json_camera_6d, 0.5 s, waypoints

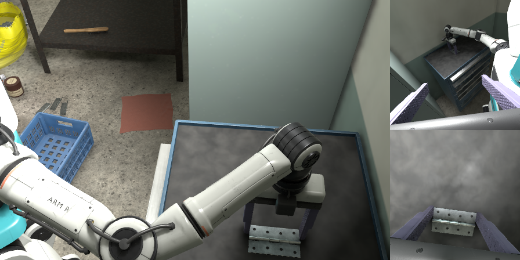R 163 202 860, 0 68 73, 99 9 -9, 101. L -386 -380 847, 64 76 10, -64 60 -47, 128. Camera 780, 0 -68 -73
{"right": {"position": [0.163, 0.202, 0.860], "rotation": [0.123, -0.727, 0.675, 0.992, 0.088, -0.086], "gripper": 0.101}, "left": {"position": [-0.386, -0.380, 0.847], "rotation": [0.417, -0.240, -0.877, -0.644, 0.602, -0.472], "gripper": 0.128}}

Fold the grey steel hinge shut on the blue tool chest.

{"right": {"position": [0.164, 0.202, 0.857], "rotation": [0.113, -0.845, 0.523, 0.993, 0.083, -0.081], "gripper": 0.085}, "left": {"position": [-0.385, -0.380, 0.847], "rotation": [0.417, -0.240, -0.876, -0.644, 0.602, -0.472], "gripper": 0.128}}
